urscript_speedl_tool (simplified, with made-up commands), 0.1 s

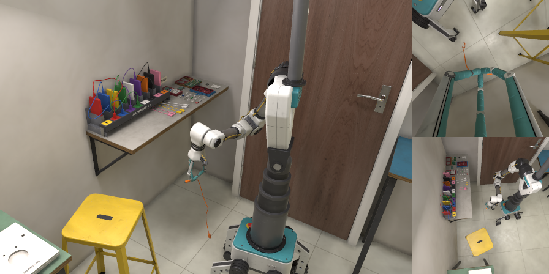R -20 1106 1407, -9 99 10, -99 -10 2, 0, tips 0 -3 201, 5 3 201, -6 4 202. Base. Camera 1737, 2 52 85, 100 -4 0

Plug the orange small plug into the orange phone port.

speedl(in_tool([-0.005, -0.003, -0.030, 0.00, 0.00, 0.00]), a=5)
rq_move(249)
set_thumb([0.000, 0.000, 0.000])
set_index([0.000, 0.000, 0.000])
set_middle([0.000, 0.000, 0.000])
set_base([0.000, 0.000, 0.00])
